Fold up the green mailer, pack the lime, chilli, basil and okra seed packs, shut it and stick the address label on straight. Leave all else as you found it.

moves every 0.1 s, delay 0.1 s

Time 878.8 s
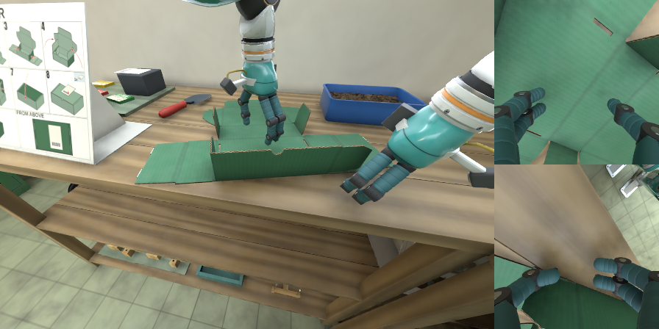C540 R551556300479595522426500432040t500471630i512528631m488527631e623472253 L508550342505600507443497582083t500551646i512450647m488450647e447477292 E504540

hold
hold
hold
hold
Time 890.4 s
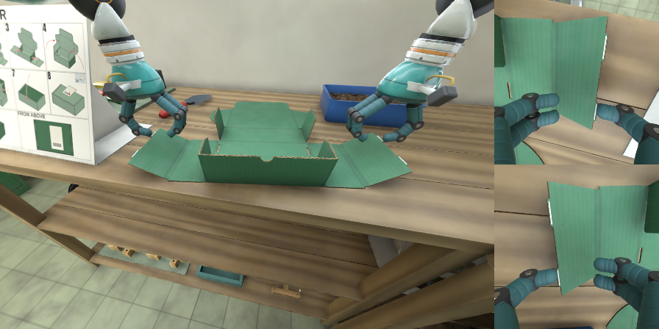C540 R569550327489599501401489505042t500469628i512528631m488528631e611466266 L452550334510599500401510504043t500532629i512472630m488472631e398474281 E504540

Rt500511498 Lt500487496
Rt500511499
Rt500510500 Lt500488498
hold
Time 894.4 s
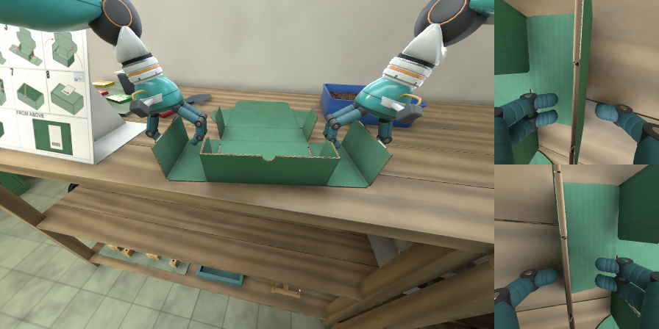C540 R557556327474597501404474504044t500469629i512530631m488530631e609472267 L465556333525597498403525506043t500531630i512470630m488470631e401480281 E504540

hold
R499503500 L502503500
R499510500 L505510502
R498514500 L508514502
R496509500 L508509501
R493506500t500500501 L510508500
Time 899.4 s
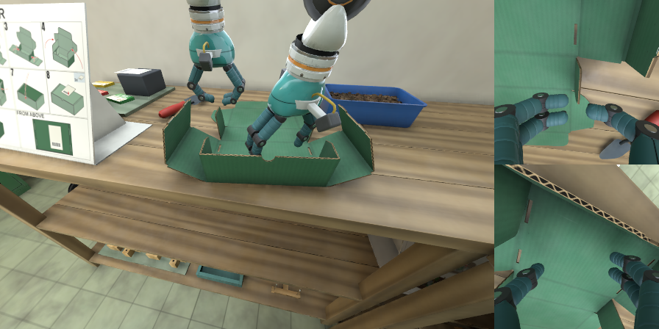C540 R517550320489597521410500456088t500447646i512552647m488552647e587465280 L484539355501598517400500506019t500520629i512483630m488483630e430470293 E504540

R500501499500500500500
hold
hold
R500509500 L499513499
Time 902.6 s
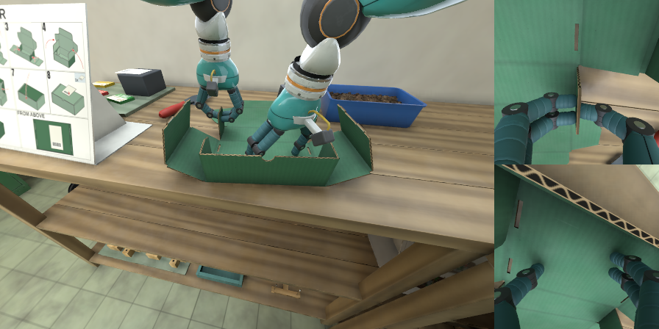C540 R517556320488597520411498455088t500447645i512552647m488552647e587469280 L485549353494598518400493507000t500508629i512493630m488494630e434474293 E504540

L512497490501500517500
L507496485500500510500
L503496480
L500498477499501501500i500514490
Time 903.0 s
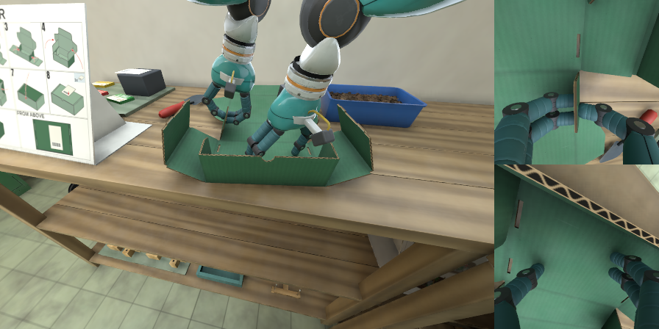C540 R517556320488597520411498455088t500447645i512553647m488552647e587469280 L487547349475595519404474506000t500509629i512493632m488494630e446473293 E504540

Rt500498500i500499501 L501500476
L503504476i500515488m500511493
Ri500497501 L503508475
L503512476i500516487m500509495e492501500
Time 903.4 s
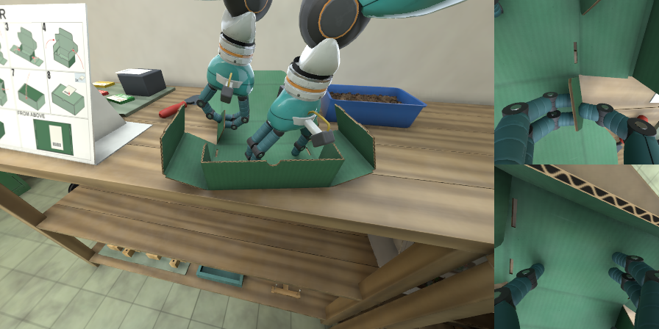C540 R517556320488597520411498455090t500447645i512555646m488552647e587469280 L487547342474594521404473506000t500511630i512492633m488496629e440471293 E504540

Ri500495501 L502516476497501499500i500515489m500510494
L501521478497501498500
Ri500494502 L500524481496502497500
Ri500494502 L499524486497502497500
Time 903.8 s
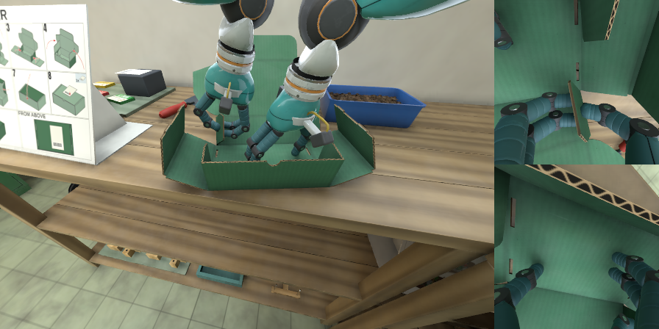C540 R517556320488597520411498455090t500446645i512555646m488552647e587469280 L487548336475595521404474505001t500513630i512491632m488498628e437471294 E504540

Ri500494502 L500521491497502497500
Ri500494502 L501518495
Ri500493502
Rt500501501 L502511500499502499500
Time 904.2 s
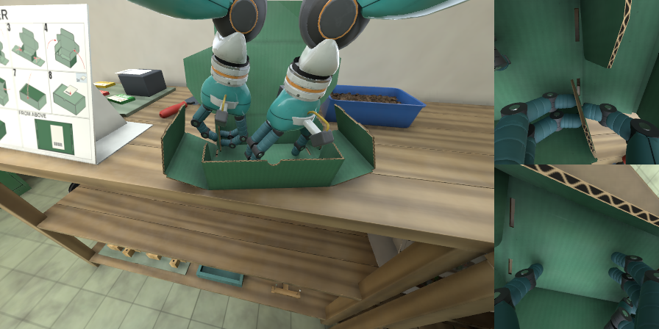C540 R517556320488597520410498455090t500446645i512554647m488552647e587469280 L486553332478596519403477505001t500514630i512492630m488500626e434473294 E504540

hold
Ri500492501
R502507502t500502500i500496501m500499500
R503499502t500505500i500496500m500496500
R503488502t500511500i500492500m500492500e500487500
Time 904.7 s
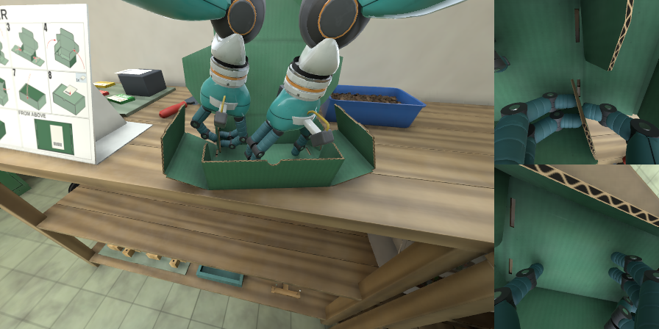C540 R517555320488597520410498455090t500446646i512554647m488552647e587469280 L486553332479596519403478505001t500514630i512492630m488500626e433473293 E504540

R501472501t500520499i500485500m500485500
R500460500t500530496i500478499m500477498 Li500513493
R502458498499501503500t500495500i500499500m500498498
R505458498498503507500t500493496i500496490m500496487
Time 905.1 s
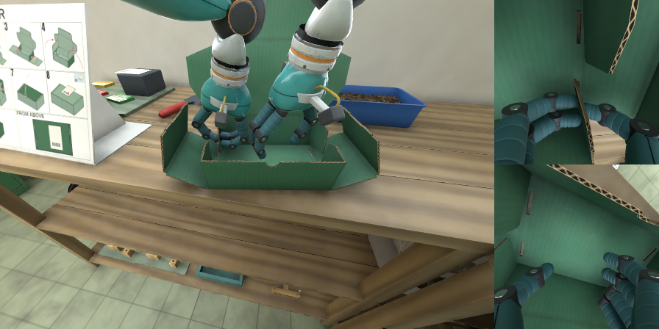C540 R518545320489597521410499456057t500465645i512540647m488538646e588462280 L486553332480596519403478506000t500513629i512493630m488498627e433473293 E504540

R516463497496505512500t500493492i500496484m500498485 Lm500509495
R526469495495505516500t500506485i500492485m500494487
R534478494494506517500t500509487i500498493m500499494e548495469
R539484494494506517500t500507493i500501500m500502500
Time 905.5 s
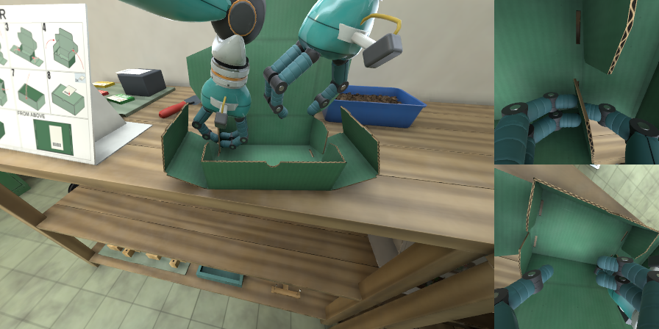C540 R524528318474595518409483462051t500463637i512532633m488531632e602456272 L486553332480596519403478506000t500513629i512493630m488498627e433473293 E504540

R541489495495506517500t500508502i500495499m500495498
R543491497495506517500t500493506i500498498m500499499
R543495498494506517500t500497500i500498498m500499499
R544498501494506518500t500501495i500499498m500498499
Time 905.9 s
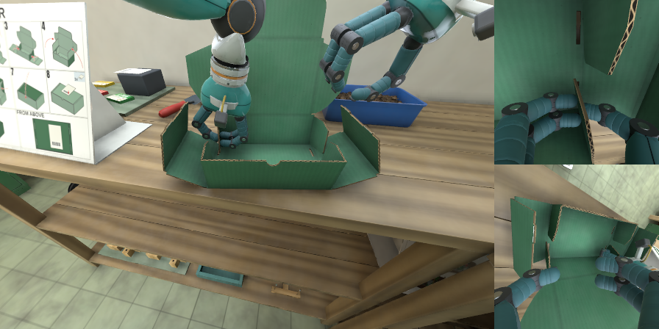C540 R540521315453587515414458473042t500470633i512529631m488528630e621456256 L486553332480596520403478506000t500513629i512493630m488498627e433473293 E504540

R543503502495507518500t500511492i500494497m500493498 Lm500510494
R539511502495506517500t500501498i500499500m500499500e515514475
R530523502495506517500t500498500i500502501m500503501
R519533503495506518500
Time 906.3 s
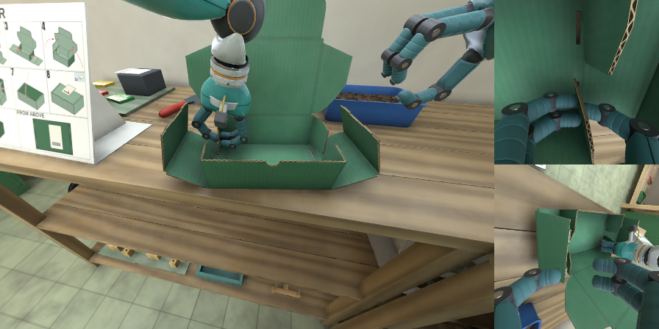C540 R558522315433573514425435485035t500473628i512526629m488525629e630462242 L486553332480596519403478506000t500513629i512493630m488498627e433473293 E504540

R509539502495507518500
R502541502495506516500e496546496
R496542502497504510500e492547498
R493540501e491537500
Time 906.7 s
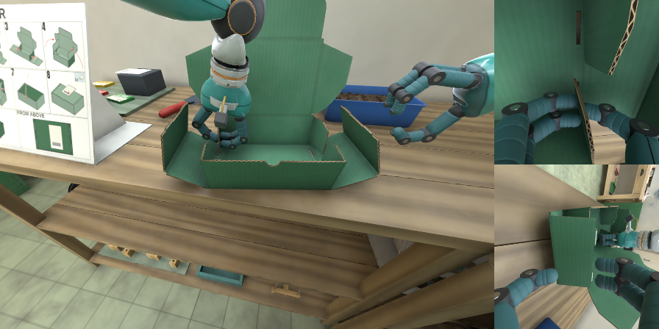C540 R563535316420557516441419495044t500469629i512529630m488530630e631478239 L486553332480596519403478506000t500513629i512493630m488498627e433473293 E504540

R494525500e494519501
Re498506500
R500501501
hold
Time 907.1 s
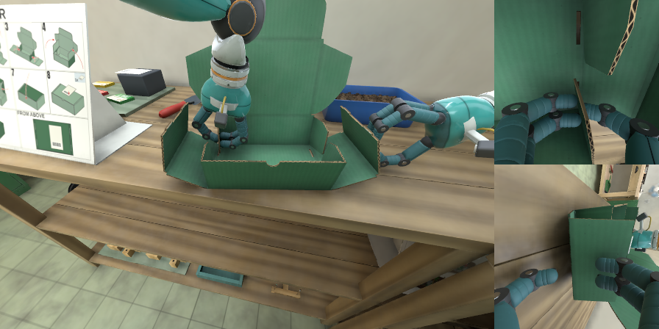C540 R561547316417553517446416497044t500469629i512530630m488530630e628488239 L486553332480596519403478506000t500513629i512493630m488498627e433473293 E504540

Lt500482490m500510493
hold
L500508499
L500510497501501500500
L500511496503501500500
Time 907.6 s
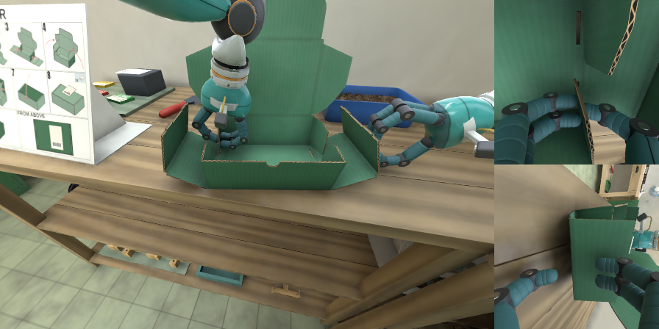C540 R561548316417553517446416498044t500469629i512530630m488530630e628488239 L486554332480596519403478506000t500513629i512493630m488498627e433473293 E504540

L500512496503501500500
L500512496502501500500
L500512496502501501500
L500512496501500501500
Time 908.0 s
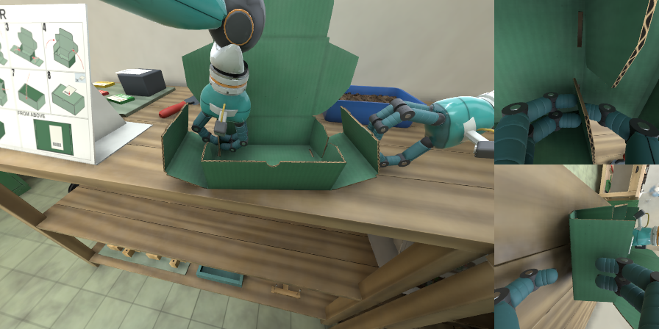C540 R561548316417553517446416498044t500469629i512530630m488530630e628488239 L486555331480595525403478505000t500513629i512493631m488498626e432474293 E504540

hold
L500509498499501500500
hold
hold
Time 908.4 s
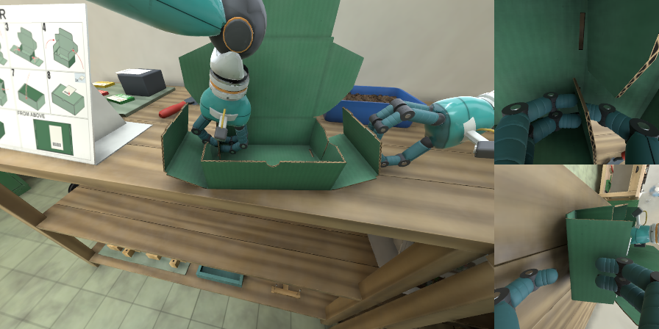C540 R561548316417553517446416498044t500469629i512530630m488530630e628488239 L486555331480594528403478504000t500513629i512493631m488498626e431474293 E504540

hold
R485506494499503497500
R471509488499506495500
R475500491500504501500 Lt500482489i500513491m500508498
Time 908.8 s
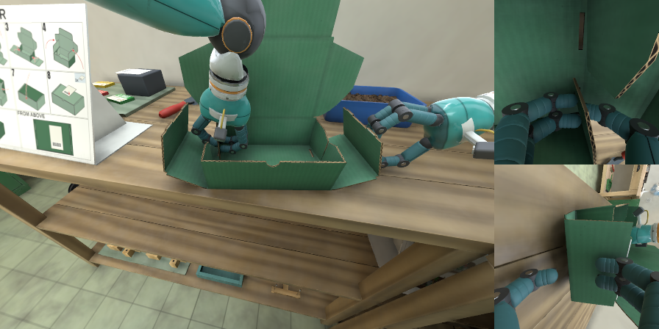C540 R560548315417554518445416498044t500469629i512530630m488530630e628488239 L486555331480594528403478505000t500513629i512493631m488498626e431474293 E504540

R486491497500502506500
R491490501500500501500
R488491501500500493500
R485491501500500486500
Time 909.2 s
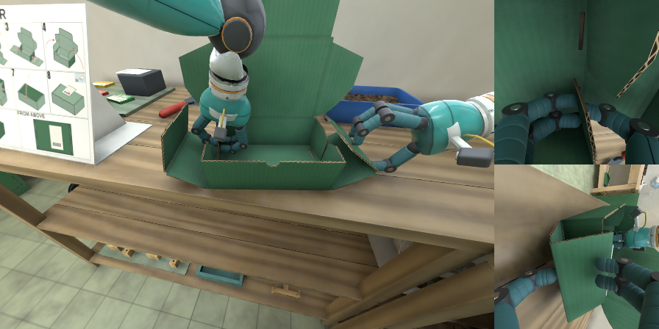C540 R551547312418552522447416502044t500469629i512530630m488530630e629487238 L486555331480594528403478504000t500513629i512493631m488498626e431474293 E504540

R483491501499500483500e495461524
R481491501499500485500e492463525
R480493501500500488500t500502500i500496500m500496500
R475497500500500486500i500495500m500495500
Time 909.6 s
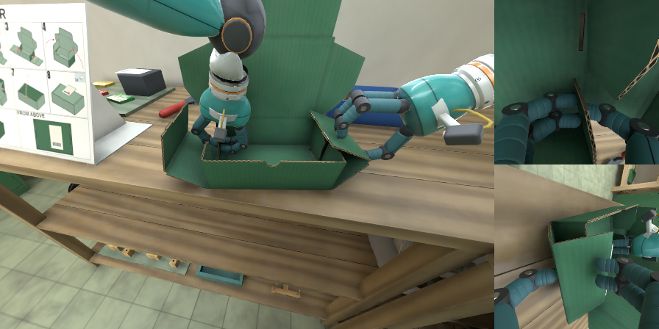C540 R545543312430568521431428501045t500468629i512530630m488530630e627473247 L486555330480594528403478504000t500513629i512493631m488498626e431474293 E504540

R471501501499500484500
R479505501499500484500i500495500m500495500
R491507501499500485500i500495500m500495500
R498507501500500486500t500501500i500501500
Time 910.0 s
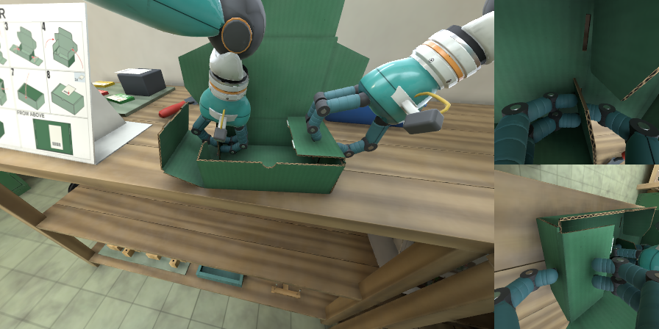C540 R535543312448583521416446501039t500469629i512525630m488525630e619463258 L486555330480594528403478504000t500512629i512493631m488498627e431474293 E504540

R499508500500500486500i500502500m500495500
R500508500499501486500m500495500e483492515
R502507500499501486500 Lm500509496
R503507500500500485500t500503500m500501500
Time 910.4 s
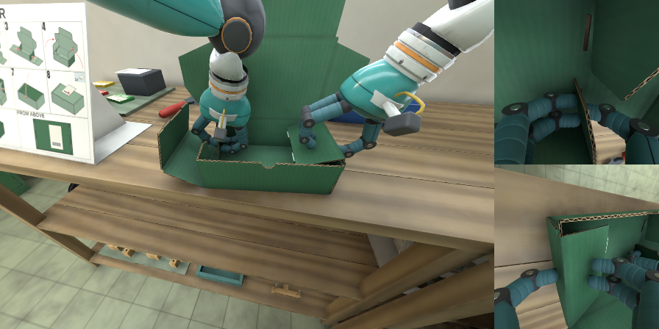C540 R534545312466592521406465501036t500470629i512525630m488519630e612460265 L486555330480594528403478505000t500512629i512493631m488498627e431474293 E504540

R503508499500500485500t500506499i500497500m500500499
R502508500499500486500
R503509499499500487500m500497500
R504508499500500490500i500497499
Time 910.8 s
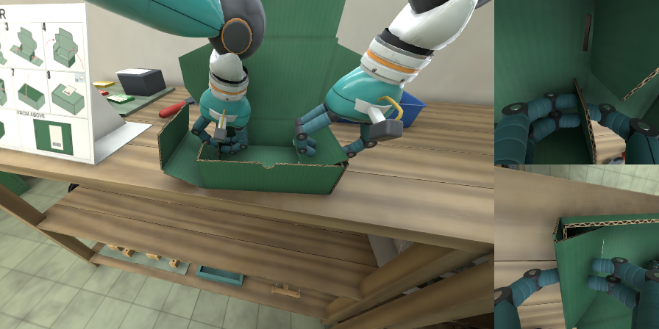C540 R536548312486597521401486501031t500474629i512524630m488519629e604458271 L486556330480594528403478505000t500512629i512493631m488498627e431474293 E504540

R505507499500500493500t500502500
R505507500t500502500i500498499m500497500
R504507500t500502500i500498500m500497500
R504507500t500502500m500496500
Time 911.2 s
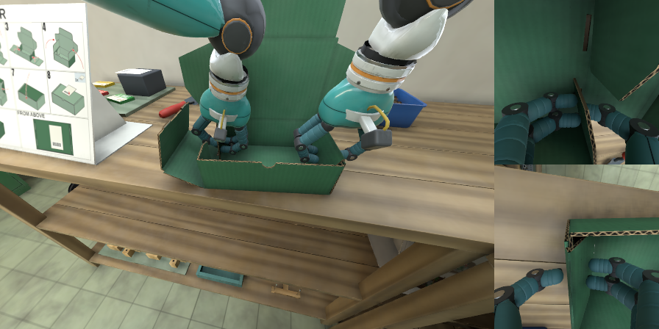C540 R538551311497598521400496502027t500476628i512522630m488518630e600458274 L486556330480594528403478505000t500512629i512493631m488498627e431474293 E504540

R505507500i500498500
R505506500t500502499m500495499
Rt500502499i500497499
Rt500502499m500494498 Lm500509495
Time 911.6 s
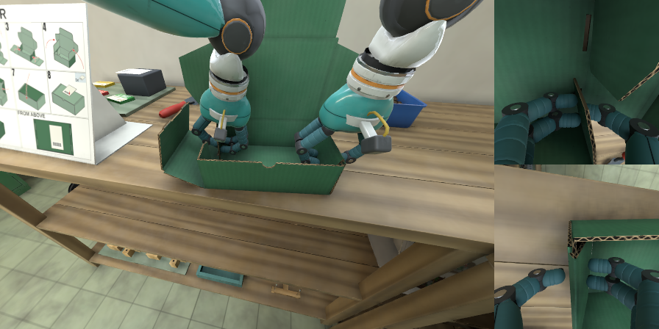C540 R538552311496598521400496501025t500478628i512521630m488519630e601459273 L486556330480594528403478505000t500512629i512493631m488498627e431474293 E504540

Rt500502499
R499499501500500501500t500504499i500495499m500493498 L500500501500500500500t500483490i500512492m500511493
Rt500504499m500492498
Rt500505499i500495499
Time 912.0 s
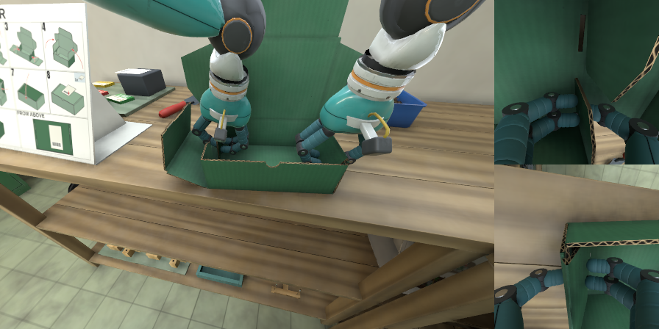C540 R538553311496598521400496502021t500480627i512519629m488516630e601459273 L487555330481594528402479505000t500512629i512493631m488496628e431474293 E504540

Rt500506498m500493498
Rt500507497i500495499m500492497
Rt500508497i500495499m500492497 Li500512493m500513491
R500502500t500509496i500494499m500491497 L499506499499500501500
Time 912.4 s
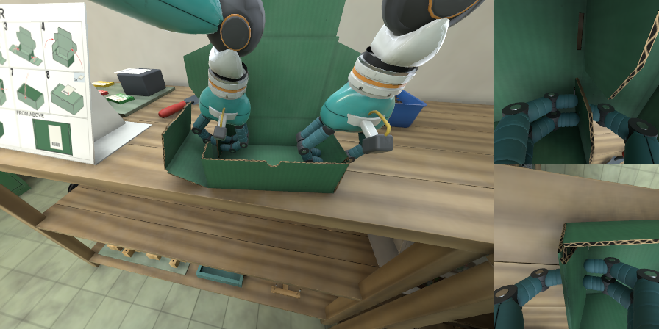C540 R538552311496598521400496502018t500481628i512516629m488514630e601459273 L486555331481594529402479505000t500511629i512493630m488496628e431474292 E504540

R501503499500499499500t500510495i500494498m500491496 L498510497498500502500
R501504499t500511495i500493498m500490496 L497511497
Rt500511495i500493497m500489495
R500503499t500511495i500492497
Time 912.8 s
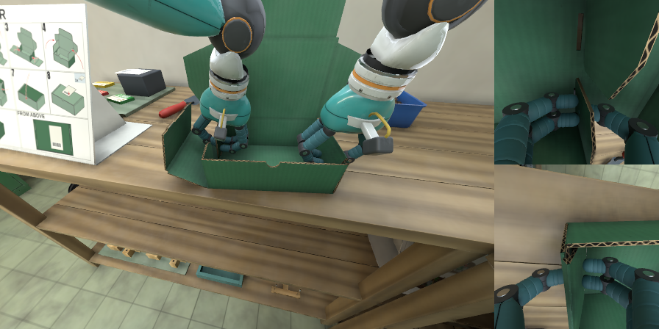C540 R539553311496598522400496501015t500482628i512515630m488513631e601460273 L486556331480594528403478505000t500511629i512494630m488496627e431474292 E504540

Ri500492496m500489494 Li500511495
Rt500512494m500488494 Lt500483489i500512493m500510496
hold
hold
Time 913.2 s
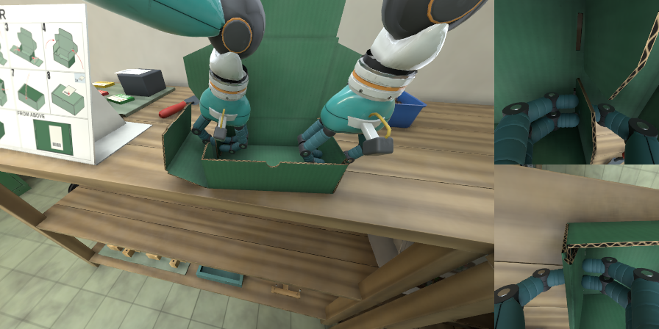C540 R539553311496598522400496501014t500483628i512514630m488512631e601460273 L486556331480594528403478505000t500511629i512494630m488496627e431474292 E504540

Rt500512493i500491495m500487493
Rt500511495i500492496m500489494
R501502498499502500500t500505498i500497499m500495498
R502501496499504500500t500499500i500501500m500501500
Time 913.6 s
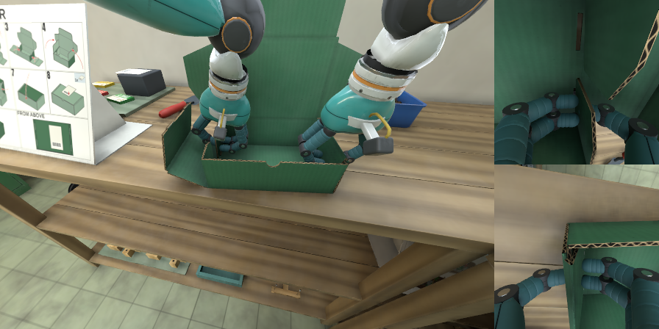C540 R539553311497598522400496501013t500483628i512514630m488512631e601460273 L486555331480594528403478505000t500511629i512494630m488496627e431474293 E504540

Rt500498500i500502500m500502500
R502501498500501499500t500497500i500503500m500502500
hold
Rt500499500
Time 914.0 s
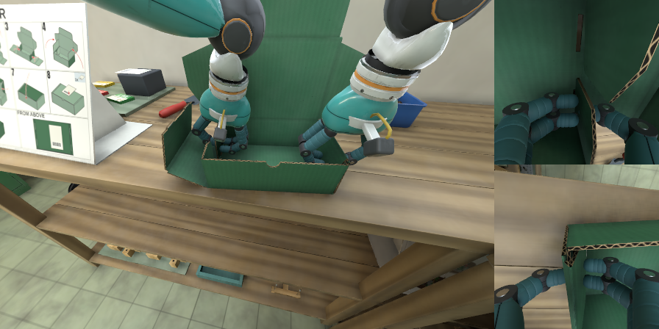C540 R539552310497598521400496504017t500482628i512516630m488515631e601459273 L486556331480594528403478505000t500511629i512494630m488496627e431474293 E504540

Rt500504502m500499499
Rt500506502
hold
Rt500499500
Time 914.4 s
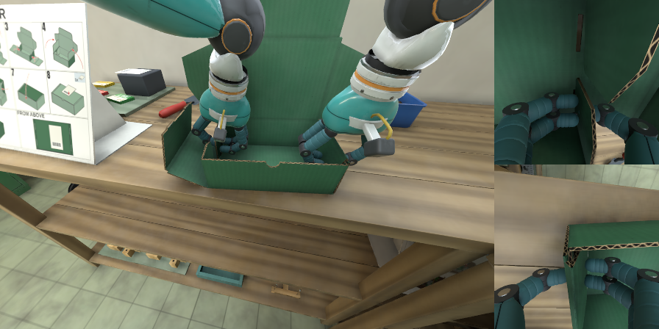C540 R539552310498598521400497504017t500483629i512518630m488516631e601459273 L486556331480594528403478505000t500511629i512494630m488496627e431474293 E504540

Rt500503497i500495498m500494497
Rt500509493i500490495m500489494
Rt500515490i500486493m500485491
Ri500488494
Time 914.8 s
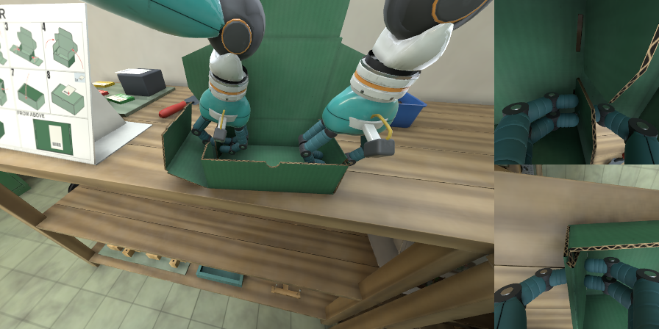C540 R540553310498598521400497504013t500486628i512516630m488515631e601460273 L486556330480594528403478505000t500511629i512494630m488496627e431474292 E504540

Rt500513492i500488494
Rt500513493m500486493
Ri500488494
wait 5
R499499502
hold
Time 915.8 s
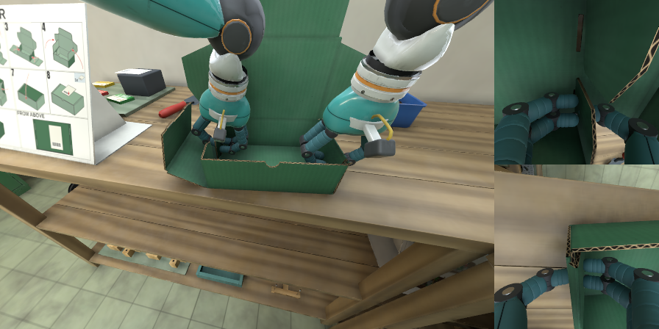C540 R540553310498598521400497504010t500487628i512515630m488514631e601460273 L486556331480594528403478505000t500511629i512494630m488496627e431474293 E504540

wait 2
R499500500t500508496i500493496m500491495
R499500500500501500500t500501499i500499499m500498499
Rt500499500i500501500m500501500
R499501500t500498500i500502500m500502500
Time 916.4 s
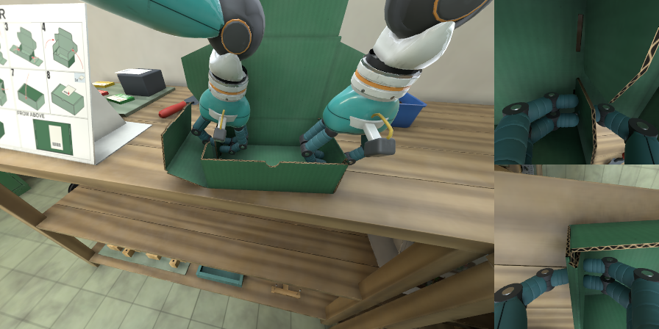C540 R540552310498598521400497505011t500486628i512515630m488514631e601459273 L486556330480594528403478505000t500511629i512494630m488496627e431474292 E504540

Rt500502499i500498499m500497498
Rt500509496i500492497m500491496
Rt500515492i500487494m500486493
Rt500516490i500486493m500485492
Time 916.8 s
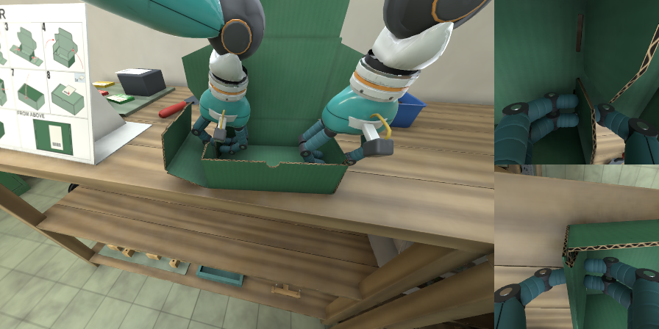C540 R539552310498598521400497505015t500484629i512516630m488515631e601460273 L486556330480594528403478505000t500511629i512494630m488496627e431474293 E504540

hold
hold
Rt500514491
hold
